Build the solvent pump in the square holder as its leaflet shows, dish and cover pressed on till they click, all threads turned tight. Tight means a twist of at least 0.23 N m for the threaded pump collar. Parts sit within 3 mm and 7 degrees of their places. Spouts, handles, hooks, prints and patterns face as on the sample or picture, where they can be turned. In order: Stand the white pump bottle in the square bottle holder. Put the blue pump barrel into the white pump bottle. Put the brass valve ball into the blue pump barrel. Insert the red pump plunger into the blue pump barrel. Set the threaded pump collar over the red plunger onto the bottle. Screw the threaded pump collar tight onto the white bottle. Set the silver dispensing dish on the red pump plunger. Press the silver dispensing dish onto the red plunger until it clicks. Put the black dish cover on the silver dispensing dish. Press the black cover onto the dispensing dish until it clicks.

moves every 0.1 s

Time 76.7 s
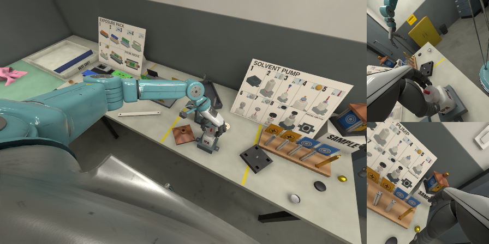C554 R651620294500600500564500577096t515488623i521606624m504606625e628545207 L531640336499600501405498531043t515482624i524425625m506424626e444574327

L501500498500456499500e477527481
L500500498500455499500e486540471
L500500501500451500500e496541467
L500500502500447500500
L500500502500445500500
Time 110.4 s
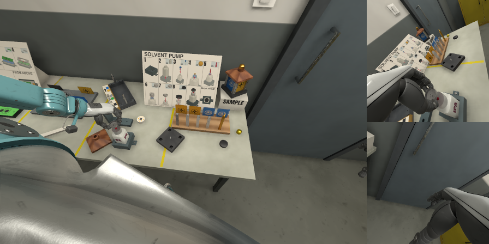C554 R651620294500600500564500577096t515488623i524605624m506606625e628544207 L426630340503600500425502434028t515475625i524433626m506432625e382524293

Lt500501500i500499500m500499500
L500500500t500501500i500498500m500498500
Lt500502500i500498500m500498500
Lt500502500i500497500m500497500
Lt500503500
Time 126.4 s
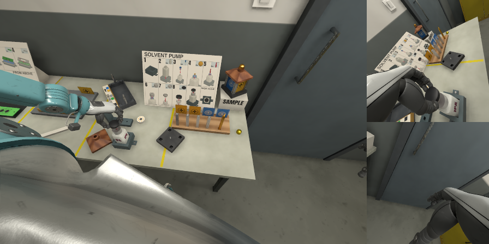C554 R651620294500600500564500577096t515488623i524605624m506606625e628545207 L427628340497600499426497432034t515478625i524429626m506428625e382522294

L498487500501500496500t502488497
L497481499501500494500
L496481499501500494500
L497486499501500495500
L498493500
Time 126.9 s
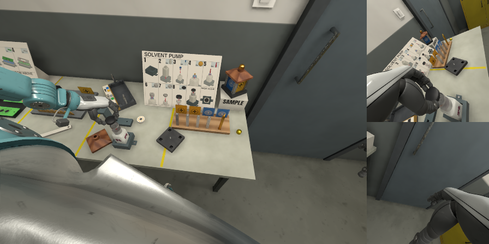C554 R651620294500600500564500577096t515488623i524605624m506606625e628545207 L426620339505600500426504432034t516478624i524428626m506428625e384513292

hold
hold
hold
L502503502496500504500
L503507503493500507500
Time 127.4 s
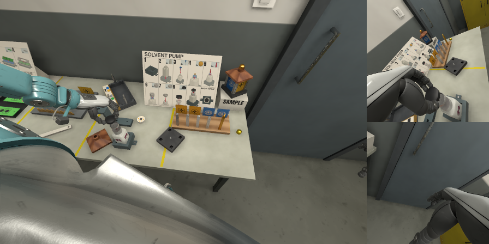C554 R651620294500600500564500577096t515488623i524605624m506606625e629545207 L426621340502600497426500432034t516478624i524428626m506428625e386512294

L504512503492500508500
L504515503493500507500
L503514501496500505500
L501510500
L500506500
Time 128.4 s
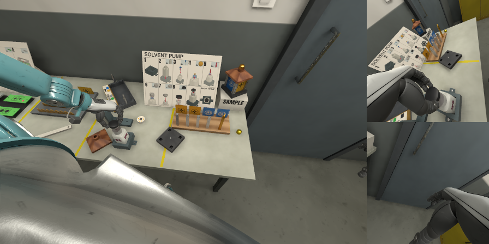C554 R651620294500600500564500577096t515488623i524605624m506606625e628545207 L427628340494599489427488433034t516478624i524428626m506428625e390515303

L498501498503500499500
L499501498505500498500
L499501498506500498500
L500502499506500498500t500488498
L501502500505501498500
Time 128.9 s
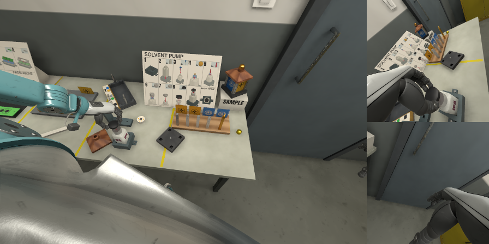C554 R651620294500600500564500577096t515488623i524605624m506606625e628545207 L426629339497600499427497432034t516478624i524428626m506428625e383521294

L501502500504501499500
L500501500
hold
L500500500
hold
Lt500491498i499504499m500504499
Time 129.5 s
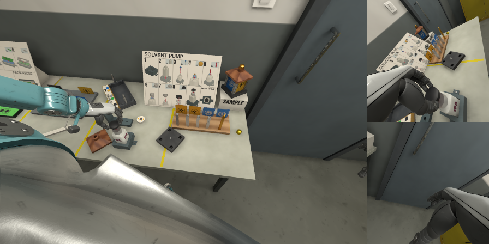C554 R651620294500600500564500577096t515488623i524605624m506606625e628545207 L427629339498600501426499433035t515478624i524428626m506428625e381524291

Lt500497500i500501500m500501500
Lt500501500i500499500m500499500
Lt500501500i500499500m500499500
Lt500502500i500498500m500498500
Lt500502500i500497500m500497500
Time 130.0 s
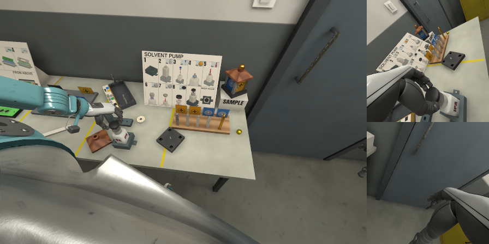C554 R651620294500600500564500577096t515488623i524605624m506606625e628545207 L427629339498600501426499433039t515480625i524426626m506426625e381524291

Lt500503500
Li500498500
Lt500501500
hold
L500499500500500499500i499500500
L500496500
L500493500499500498500t500496500i499504500m500503500
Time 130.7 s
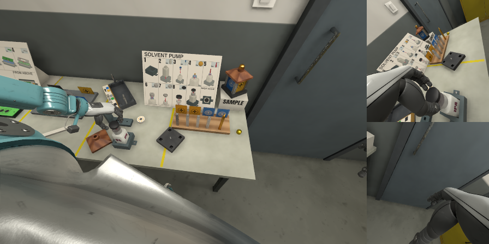C554 R651620294500600500564500577096t515488623i524605624m506606625e628545207 L427629340498600501426500432043t515482625i524424626m506424625e381523291

L500489501498500496500t500494500i500506500m500505500
L500486501497500495500i500506500
L500488501498500496500t500495500i500506500m500505500
L500492501498500497500t500495500i500506500m500505500
L500496500t500495500i500506500m500505500
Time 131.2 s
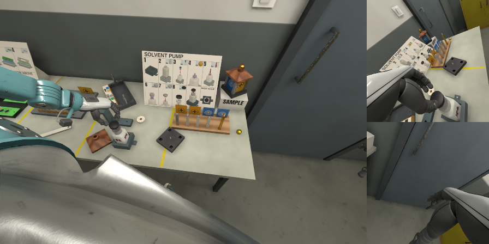C554 R651620294500600500564500577096t515488623i524605624m506606625e628545207 L427623340505600497426502433029t515475625i524432626m506431625e385515294

L500498500t500495500i500507500m500505500
Lt500495500i500507500m500505500
Lt500495500i500507500m500505500
Lt500495499i500507499m500505500
Lt500495499i500507499m500505500
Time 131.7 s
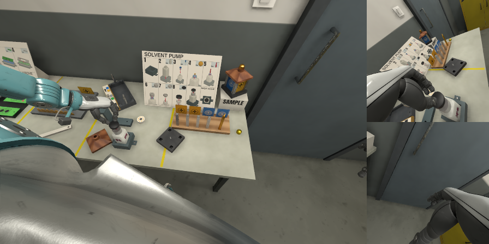C554 R651620294500600500564500577096t515488623i524605624m506606625e628545207 L427622340506600497426502433013t516468625i524443626m506438625e385515295

Lt500495500i500506500m500505500
Li500505500m500505500
Lt499497500m500505500
Lt499495500m500505500
Lt500495500m500505500
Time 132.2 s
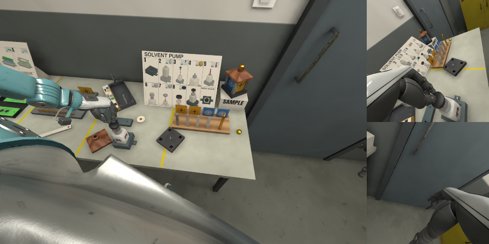C554 R651620294500600500564500577096t515488623i524605624m506606625e628545207 L427622340506600497426502432000t515462624i524449625m506446625e385515295

Lt500495500m500504500
L500503500t500498499i500501499m500501499
L500508500t501493498i499504499m500503499
L500512500501500500500t501488495i498506498m499506497
L500512499t501492498i499504499m500504499
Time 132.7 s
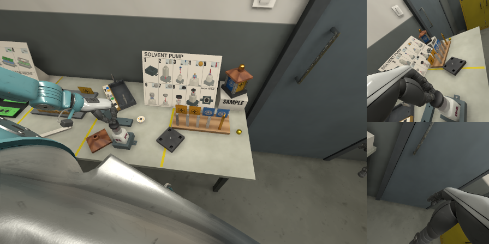C554 R651620294500600500564500577096t515488623i524605624m506606625e628545207 L427625340506600497426502433000t515458624i524450625m506449625e384518294

L499511499t500497499i500502499m500501499
L498510500
L497512499t501493497i499503498m500502499
L496515499499500500500t501488495i498506497m499505498
L496516499t502486494i497507497m499506497
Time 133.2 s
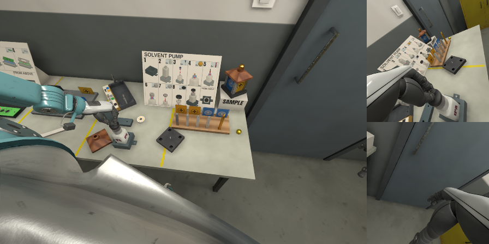C554 R651620294500600500564500577096t515488623i524605624m506606625e628545208 L426628340506600498426504433000t515457623i524450625m506450624e383521295

Lt501486495m499506498
hold
hold
hold
hold
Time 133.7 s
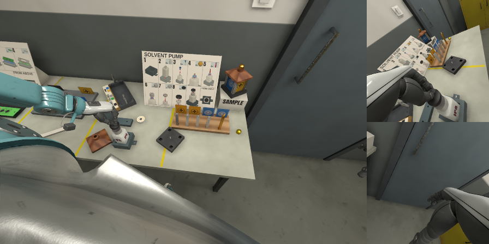C554 R651620294500600500564500577096t515488623i524605624m506606625e628545208 L426628340507600498426504433000t515454623i524449625m505452623e383522295

L496509499t502485493i497510496m500506497
L497504499t503481491i497512495m500508496
L498500500t501492496i499503498m500499499
L498495500t500514501i501485501m501482502
L499490500t499528502i501474500m501471502
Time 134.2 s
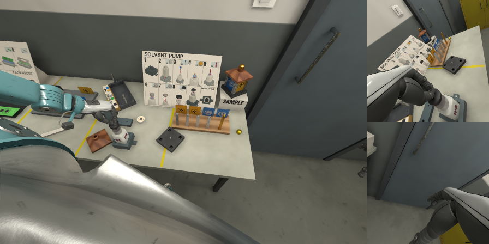C554 R651620294500600500564500577096t515488623i524605624m506606625e628545207 L426627340506600497426503433000t516454622i524447625m506449623e384519294

L501487500t499530502i500476500m501478502
L501491500t499522501i499483500m500483501
Li499492500m499492500
hold
Lt500502500
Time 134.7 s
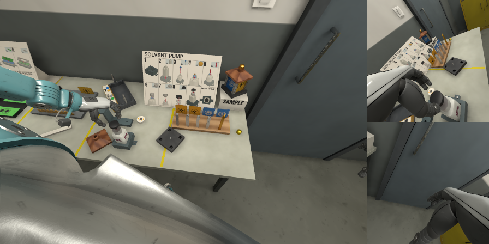C554 R651620294500600500564500577096t515488623i524605624m506606625e628545207 L426623340506600497426503433049t515485624i524421626m507421625e385516294

hold
hold
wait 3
L501503501500500503500
L502507501501500506500
L502512500501500505500
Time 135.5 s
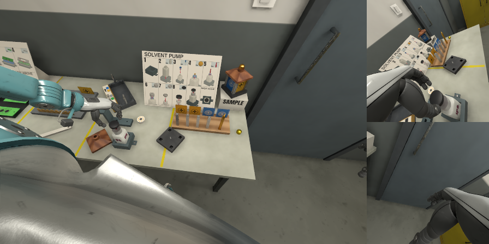C554 R651620294500600500564500577096t515488623i524605624m506606625e628545207 L427625340502600498426500433050t515486624i524421626m507421625e384517294

L501515500500500503500t500497500i500503500m500502500
L500513501500500502500t500494500i500505500m500505500
L500509501i500506500
L500505500t500495500i500506499m500505500
Lt500496500i500507499m500505500
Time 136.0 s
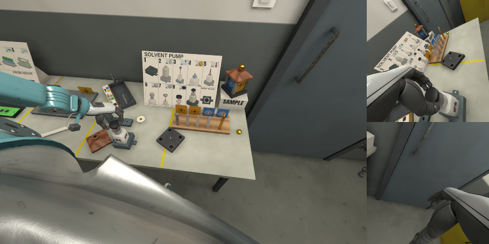C554 R651620294500600500564500577096t515488623i524605624m506606625e628545207 L427630340499600498426498433040t515481624i524426626m506426625e383523294

Lt500496500i500506500m500505500
Lt500501500i500499500m500505500
Lt500498500i499500500m500500499
Lt501493498i499502499m500501499
L500498500t501490498m500501499
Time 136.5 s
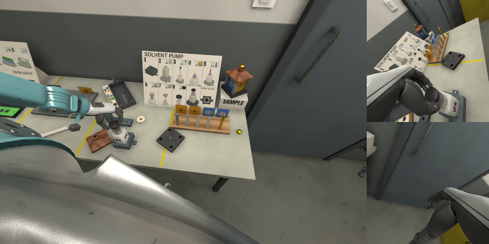C554 R651620294500600500564500577096t515488623i524605624m506606625e628545207 L427630340499600498426498433037t515480625i524429625m506428625e383523294

L501496501499500501500t501493499
L501495501t500494499i500504499m500503499
L501496500
L501497500500500501500
Lt500493499m500503500
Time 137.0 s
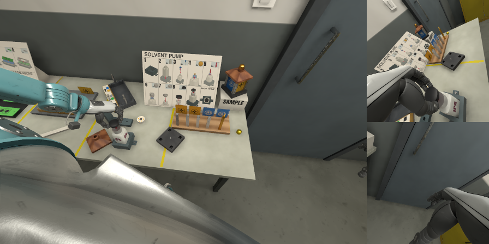C554 R651620294500600500564500577096t515488623i524605624m506606625e628545207 L427628340497600497426496433036t515479624i524429625m507428625e384521295

hold
Lt500492499m500504500
Lt501491499i499504500m500504499
L500501501499500501500i499505500m500505499
L501503501498500502500
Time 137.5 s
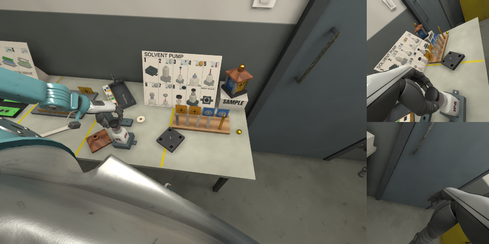C554 R651620294500600500564500577096t515488623i524605624m506606625e628545207 L427629341496600497426495433035t515479624i524429626m507428625e384520296

L501504501497500502500
L501503501498500502500
L501502500
L501502500t500493499i500503499m500503499
Lt500498500i500501500m500501500
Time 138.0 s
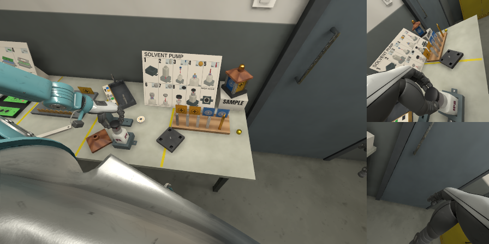C554 R651620294500600500564500577096t515488623i524605624m506606625e628545207 L427630341494600494426491433035t515479625i524429626m507429625e386520299

Lt500501500i500499500m500499500
Lt500501500i500498500m500498500
Lt500502500i500498500m500498500
Lt500502500i500497500m500497500
Lt500505500i500493500m500494500
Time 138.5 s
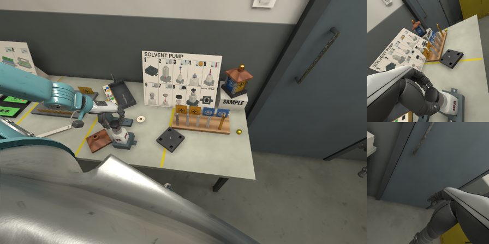C554 R651620294500600500564500577096t515488623i524605624m506606625e628545207 L427630341493600494426491433040t515482625i524427626m507427625e386521299

Lt500505500i500494500
hold
Lt500501500i500499500
Lt500499500
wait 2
L500499500
L500498500
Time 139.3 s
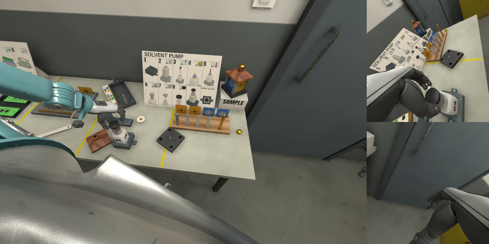C554 R651620294500600500564500577096t515488623i524605624m506606625e628545207 L427630341493600494426491433049t515485625i524421626m507421625e386520299

L500493500
L500488500
L500485500
L500485499
L500491499
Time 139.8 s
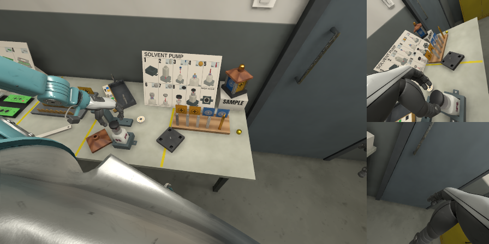C554 R651620294500600500564500577096t515488623i524605624m506606625e628545207 L427624341493600494426491433049t515485625i524421626m507421625e388514299

L500497500
hold
hold
L498495500t500505500i500495500m500495500
L494489500t500511500i500489500m500489500
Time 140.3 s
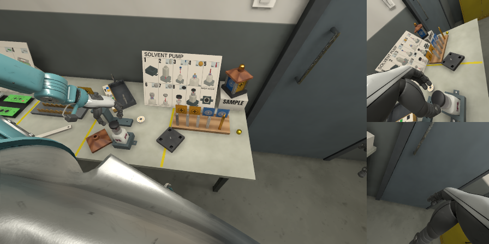C554 R651620294500600500564500577096t515488623i524605624m506606625e628545207 L427622341494600494426491433053t515487625i524419626m507419625e389512299

L485483501t500516500i500484500m500484500
L476479501t500518500i500485500m500482500
L469478501t500518498i500486499m500482499e518471500
L465480502e517477501
L463482502i500493499m500493500e513484502
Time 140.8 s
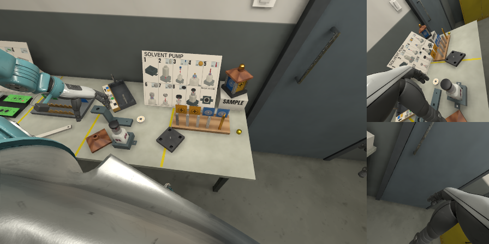C554 R651620293500600500564500577096t515488623i524605624m506606625e628544207 L412611342494600494426492433096t515511623i524398625m507395625e396499298

L463485502i500495499e509489501
L463488501e505495502
L465491501
L473494501
L483498501
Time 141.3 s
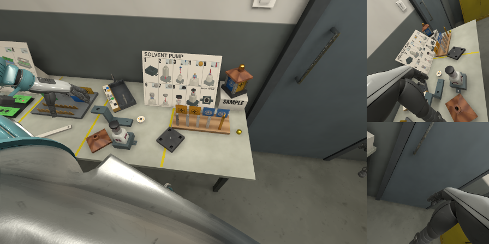C554 R651620294500600500564500577096t515488623i524605624m506606625e628545207 L395606342494600494426491433096t515512623i524394624m507393626e398497299

L492499500
hold
hold
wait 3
L501500501
hold
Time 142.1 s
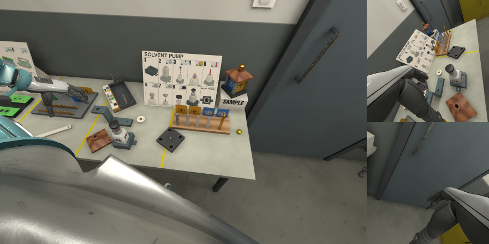C554 R651620294500600500564500577096t515488623i524605624m506606625e628545207 L394606342494600494426491433096t515512623i524394624m507393626e398497299

hold
hold
hold
hold
hold
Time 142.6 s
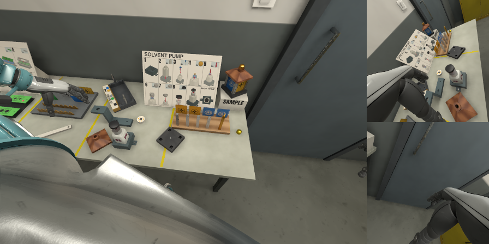C554 R651620294500600500564500577096t515488623i524605624m506606625e628545207 L394606342493600494426491433096t515512623i524394624m507393626e398497299

hold
hold
hold
hold
hold
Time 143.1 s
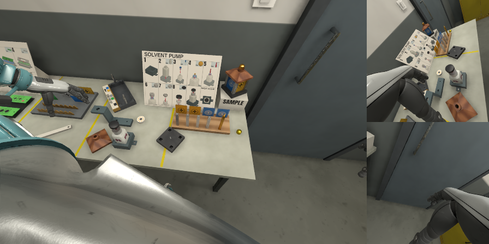C554 R651620294500600500564500577096t515488623i524605624m506606625e628545207 L394606342493600494426491433096t515512623i524394624m507393626e398497299

done
